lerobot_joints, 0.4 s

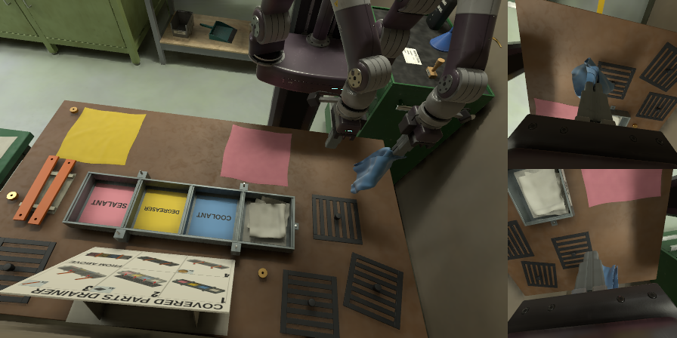R joints -28 17 26 81 0 56 -61, 438 13 272, 1 0 -100, -100 1 -1, 0. L joints 2 15 13 103 0 49 -92, 433 204 271, 0 0 -100, 100 0 0, 2. Torso joints 807. Base. Camera 890 -208 812, -53 2 -85, -9 99 8
{"right_j1.pos": -28.2, "right_j2.pos": 16.8, "right_j3.pos": 25.9, "right_j4.pos": 80.6, "right_j5.pos": -0.1, "right_j6.pos": 56.1, "right_j7.pos": -61.4, "right_grip.pos": 0, "left_j1.pos": 2.3, "left_j2.pos": 14.6, "left_j3.pos": 13.2, "left_j4.pos": 103.5, "left_j5.pos": 0.0, "left_j6.pos": 48.5, "left_j7.pos": -92.1, "left_grip.pos": 2, "t1.pos": 806.8, "forward.pos": 0.0, "left.pos": 0.0, "turn_left.pos": 0.0}

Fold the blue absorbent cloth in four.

{"right_j1.pos": -27.1, "right_j2.pos": 15.2, "right_j3.pos": 26.6, "right_j4.pos": 82.4, "right_j5.pos": -0.1, "right_j6.pos": 55.2, "right_j7.pos": -62.5, "right_grip.pos": 0, "left_j1.pos": 1.8, "left_j2.pos": 14.1, "left_j3.pos": 13.1, "left_j4.pos": 103.7, "left_j5.pos": 0.0, "left_j6.pos": 48.9, "left_j7.pos": -91.6, "left_grip.pos": 1, "t1.pos": 806.9, "forward.pos": 0.0, "left.pos": 0.1, "turn_left.pos": 0.0}
